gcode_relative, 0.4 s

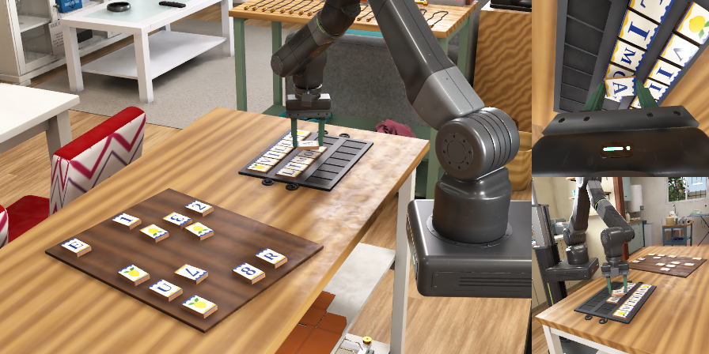R 391 -460 44, 0 0 -100, 100 8 0, 55. Camera 353 1395 834, 7 -90 -43, -100 -7 -2

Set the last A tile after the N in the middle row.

G91 G1 X-19.4 Y-37.0 Z12.7 A0.4 B0.3 C-14.0 S41.6
